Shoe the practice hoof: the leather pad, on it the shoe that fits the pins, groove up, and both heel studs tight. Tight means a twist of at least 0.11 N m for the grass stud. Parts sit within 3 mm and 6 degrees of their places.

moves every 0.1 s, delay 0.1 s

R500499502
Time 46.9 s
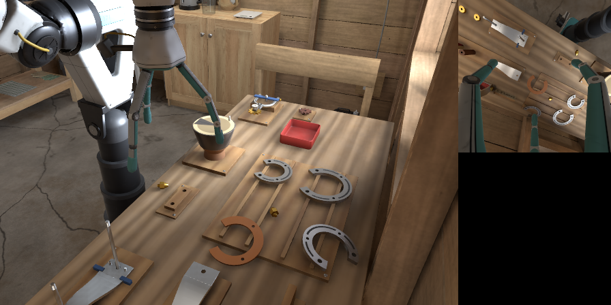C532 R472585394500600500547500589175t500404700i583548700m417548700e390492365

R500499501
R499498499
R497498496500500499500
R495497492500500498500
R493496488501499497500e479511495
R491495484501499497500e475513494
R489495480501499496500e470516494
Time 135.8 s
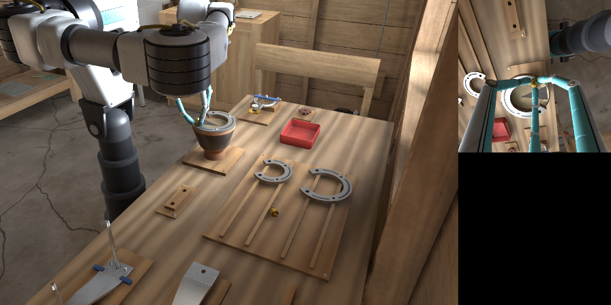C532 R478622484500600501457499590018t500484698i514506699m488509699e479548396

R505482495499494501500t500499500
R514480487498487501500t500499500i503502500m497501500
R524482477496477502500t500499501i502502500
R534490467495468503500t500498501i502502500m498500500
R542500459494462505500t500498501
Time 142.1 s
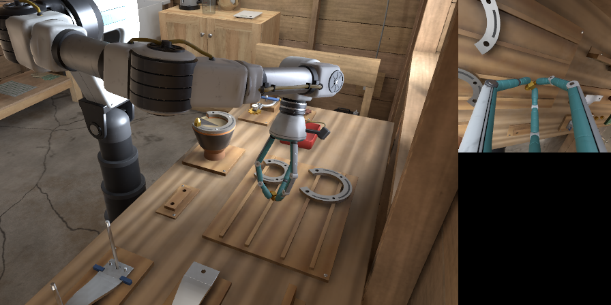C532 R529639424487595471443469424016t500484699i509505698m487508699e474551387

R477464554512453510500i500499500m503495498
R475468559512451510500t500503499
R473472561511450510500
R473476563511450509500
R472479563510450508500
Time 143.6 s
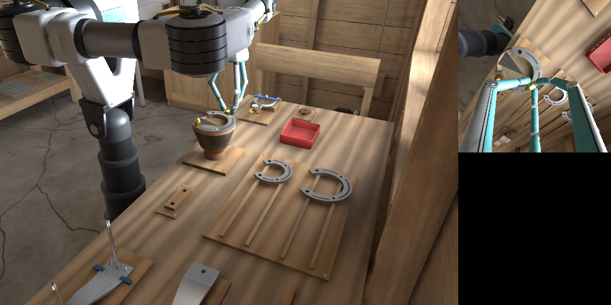C532 R500616494497600493598502482016t500483699i509505698m486508699e487545412

R479512547505461500500
R486514533504472500500
R491513520503482500500
R496512510
R498512504
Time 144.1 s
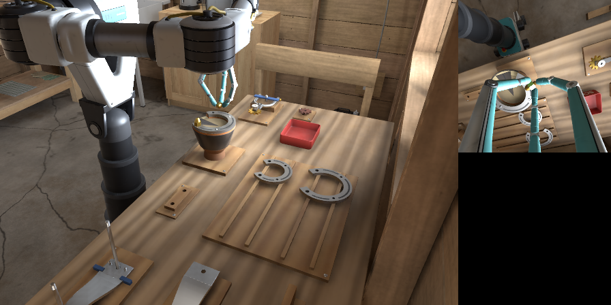C532 R493620511499600499595501531016t500483699i509505698m486508699e490549423

R499512501
R499512501
R499510500
R499509500
R499505501
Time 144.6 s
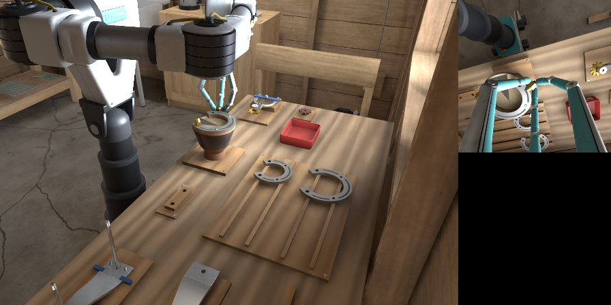C532 R493624512499600500594501534015t500484699i509505698m487508699e490551424

R500501502
R500494502
R500488501
R499484499
R498484496
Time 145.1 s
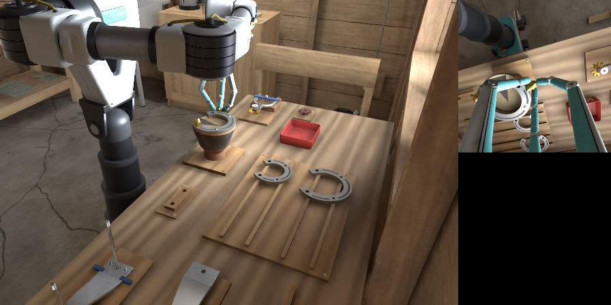C532 R493625512499600500594501534015t500484699i509505698m487508699e490551424

R497488492
R497493490
R498499492
R498502496
R499504501
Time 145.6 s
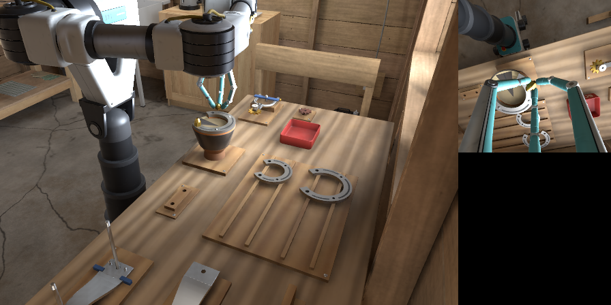C532 R492621510499600500594501534015t500484699i509505698m487508699e489549421

R500503504
R500503505
R500503505
R500504504
R500504504
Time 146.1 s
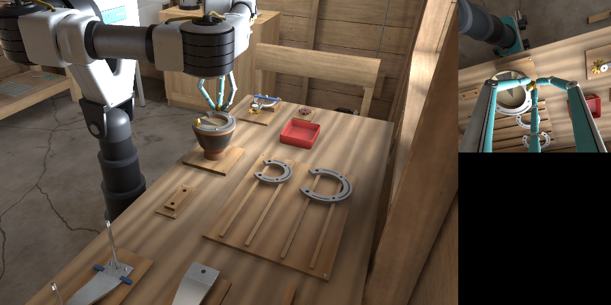C532 R492622510499600500594501534015t500484699i509505698m487508699e489550422

hold
hold
hold
hold
hold
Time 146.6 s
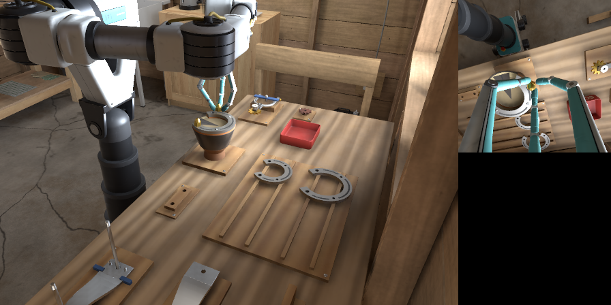C532 R492623511499600500594501534015t500484699i509505698m487508699e490550422

hold
R499500501
R499501500
Ri500501500m502496499
hold
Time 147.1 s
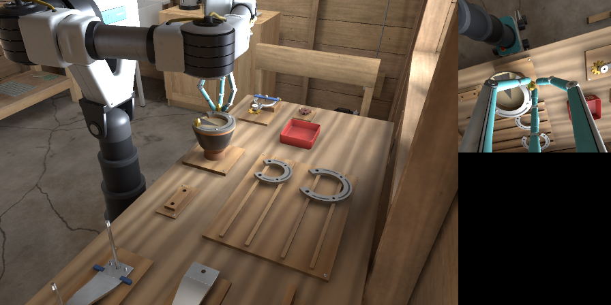C532 R492623511499600500594501534015t500484699i509505698m487508699e490550422

hold
R499498501t500505499i499500500m503495499
R499495501500499499500i499499500
R498490500499495499500
R497486500499488499500m504495499
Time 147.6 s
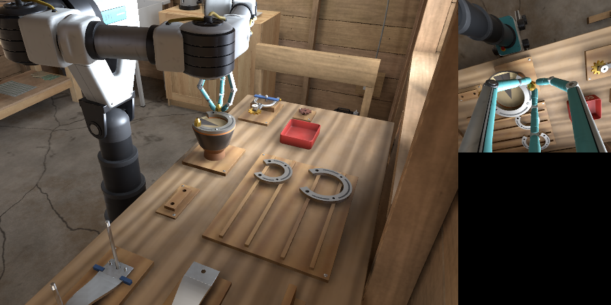C532 R492623511499600500594501534014t500485699i508505698m486508699e490550422

R494484498498476499500
R491485496497464498500
R488490493495453497500
R486494492494447497500
R486499492494447498500
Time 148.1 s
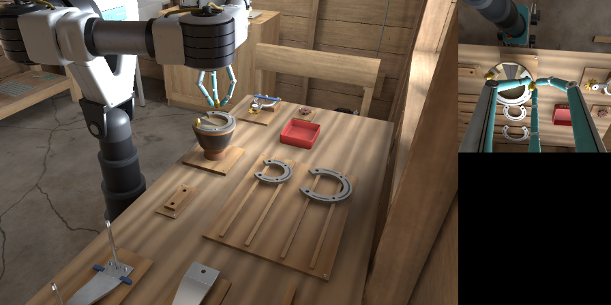C532 R490618509503600497574500568014t500485699i508505698m486508700e490546422

R487502493494452499500m506495498
R490504495495464500500
R494504497496475500500
R496503500
hold
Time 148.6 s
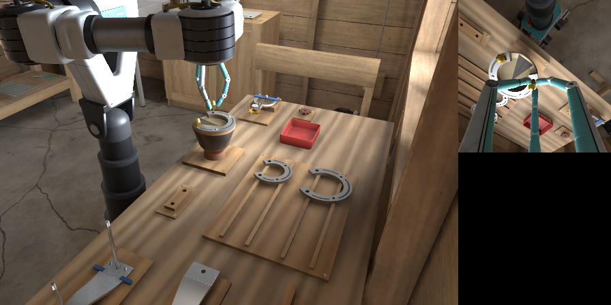C532 R486619506507599493529505596014t500485699i508505698m487509700e490544423

hold
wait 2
R500500500501500501500
R501501500503501502500
R502502499505502504500
R502502499506503505500
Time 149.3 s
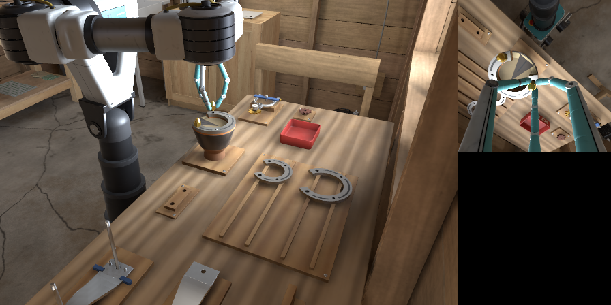C532 R486620506507600493526505597014t500485699i508505698m487509700e489544422

R502503499506502505500
R501504499505502505500
R500504500
R499504501t500503500
hold
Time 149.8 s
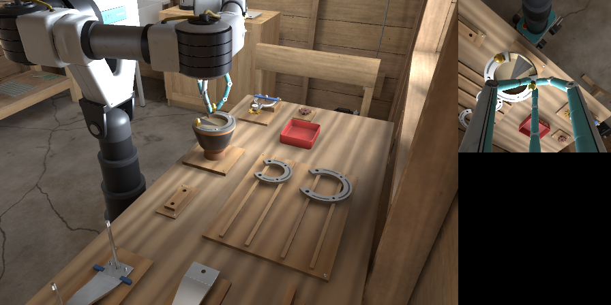C532 R487621505500600500528500596014t500485699i508505698m487509700e488549417

hold
hold
R500499501m504494498
R500496501m503494498
R500494501
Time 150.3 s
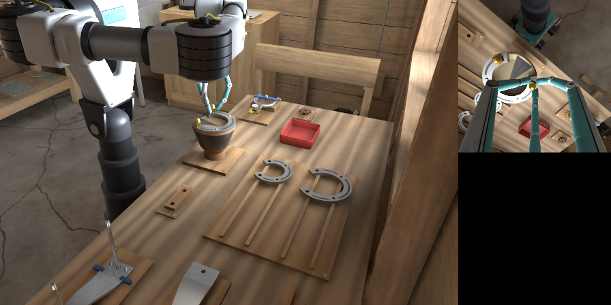C532 R486622506499600501528499596014t500484700i509505698m488509699e488550417

R500493501t500504498
hold
R499495501
hold
hold
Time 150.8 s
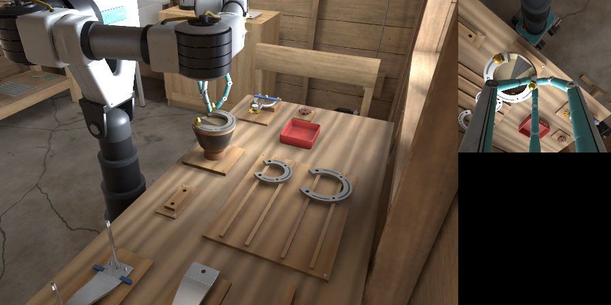C532 R486620506499600501528500596014t500484699i509505698m487508699e488549417

hold
hold
R500499501501501501500
R500499501502502501500
R501500500504504503500
R501500500505505504500
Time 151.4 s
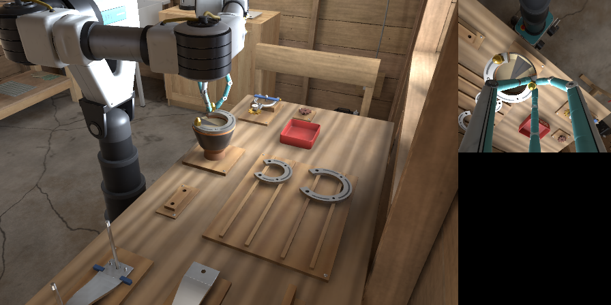C532 R486620506499600502529499596014t500484699i509505698m487508699e488549416

R501500500506506505500
R501500500506506505500
R500501500505505505500
R500502500504504504500
R499503501
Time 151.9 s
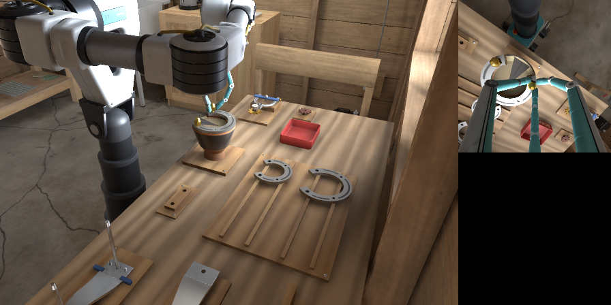C532 R487621506493599510536494593014t500484699i509505698m488508699e486553411

R500502501
R500501501
hold
hold
hold
R499500502497523499500t500506498i497498498m504492497
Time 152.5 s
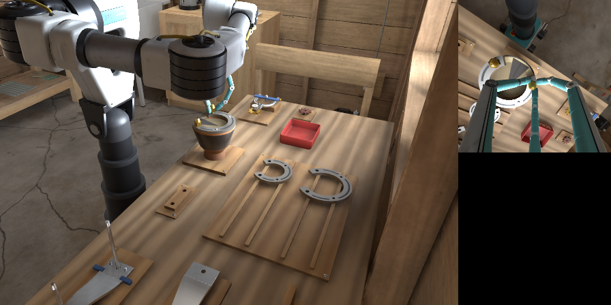C532 R487622506491599511538493592014t500484699i509505698m488508699e486555409

R500500503495547498500t500507498m505492497
R500500504492566498500
R501500504491574498500
R502500503491577500500
R503500502492578501500
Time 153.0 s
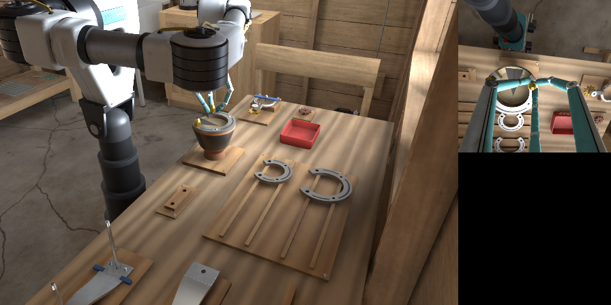C532 R487622506498600507581497559013t500484699i508505697m488508699e487552412

R503500501495579502500
R502500500497579502500
R502500499499579501500
R501500498499578500500i499498500m504491498
R500500498500578500500
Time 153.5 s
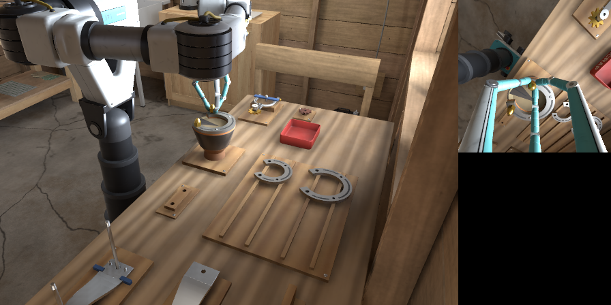C532 R489622506499600500592501460013t500484699i507504697m488508699e488549417

R499500498500578500500
R499500498500579500500
R498500498500579500500
R497500498500579500500
R497500499500579500500e499503497
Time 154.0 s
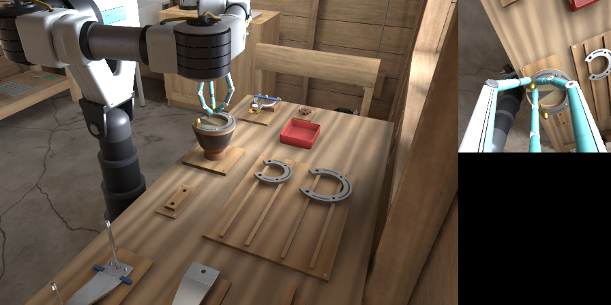C532 R489622504500600501512501401013t500484699i508504697m488508699e488549415

R496500499500579500500
R496500500500579500500
R496499501500578500500
R496500502500578500500
R496500502499578500500
